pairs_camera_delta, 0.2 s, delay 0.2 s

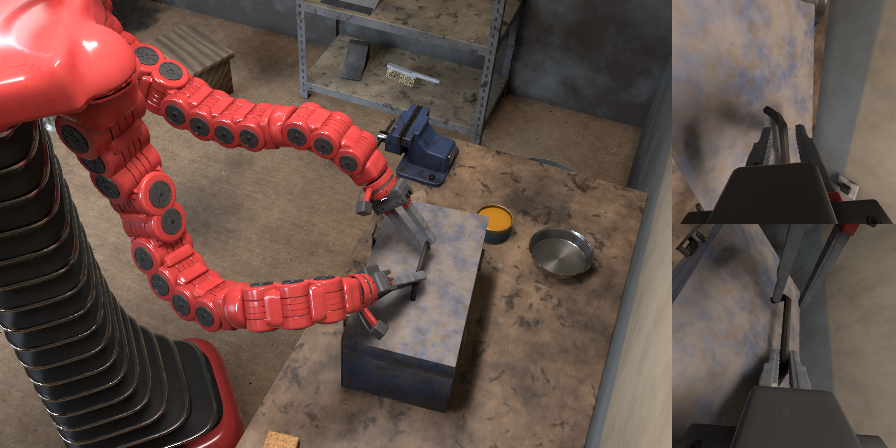R 160 107 1477, 75 -12 65, 54 -44 -71, 11. L 179 33 1531, 60 74 30, 71 -31 -63, 28. Camera 1361, 0 -68 -73

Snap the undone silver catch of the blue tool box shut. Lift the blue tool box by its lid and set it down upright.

R: position x=+29 y=+25 z=-26 rotation rx=-0.5 ry=+1.1 rz=+1.4 grip=-11 | L: position x=-31 y=-76 z=+0 rotation rx=-0.2 ry=+0.0 rz=+0.6 grip=+43
